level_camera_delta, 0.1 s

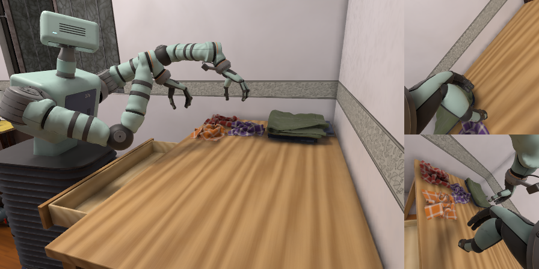R -95 205 996, 5 100 1, 97 -5 24, 33, tips 13 17 105, 17 62 105, 3 62 105. L 122 185 1003, 0 100 -1, -91 0 42, 52, tips 12 -7 104, 17 -72 105, 3 -71 105. Base. Camera 1160, -1 31 95, 100 4 0

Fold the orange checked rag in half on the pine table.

R500503504500500500499t500499500i500500500 L493501524500504500495t501496500i500504500m500502500 B500500500
